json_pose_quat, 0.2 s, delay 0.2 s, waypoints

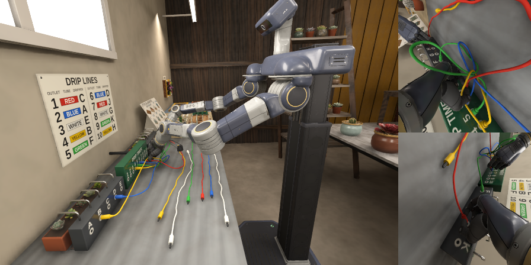R 676 -360 35, 64 -13 -75, 0 99 -17, 2, tips 18 35 107, 19 58 108, 7 45 63, -10 43 56, -22 42 51. L 661 -38 34, 67 23 -70, -1 95 30, 2, tips 18 -33 108, 19 -56 108, 7 -45 62, -10 -43 56, -22 -42 51. Base. Camera 366 846 458, 3 -95 -30, -100 -2 -4
{"right": {"position": [0.676, -0.360, 0.035], "rotation": [0.342, -0.027, 0.936, -0.080], "gripper": 0.002, "thumb": [0.018, 0.035, 0.107], "index": [0.019, 0.058, 0.108], "middle": [0.007, 0.045, 0.063], "ring": [-0.010, 0.043, 0.056], "little": [-0.022, 0.042, 0.051]}, "left": {"position": [0.661, -0.038, 0.034], "rotation": [0.357, 0.052, 0.922, 0.144], "gripper": 0.002, "thumb": [0.018, -0.033, 0.108], "index": [0.019, -0.056, 0.108], "middle": [0.007, -0.045, 0.062], "ring": [-0.010, -0.043, 0.056], "little": [-0.022, -0.042, 0.051]}, "base": [0.000, 0.000, 0.000]}

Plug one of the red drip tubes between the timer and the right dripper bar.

{"right": {"position": [0.688, -0.360, 0.036], "gripper": 0.000, "thumb": [0.019, 0.044, 0.101], "index": [0.020, 0.048, 0.102], "middle": [0.007, 0.045, 0.062], "ring": [-0.011, 0.044, 0.055], "little": [-0.022, 0.042, 0.050]}, "left": {"rotation": [0.357, 0.052, 0.921, 0.145], "gripper": 0.000, "thumb": [0.020, -0.057, 0.092], "index": [0.023, -0.037, 0.094], "middle": [0.007, -0.044, 0.063]}, "base": [0.001, 0.000, 0.000]}
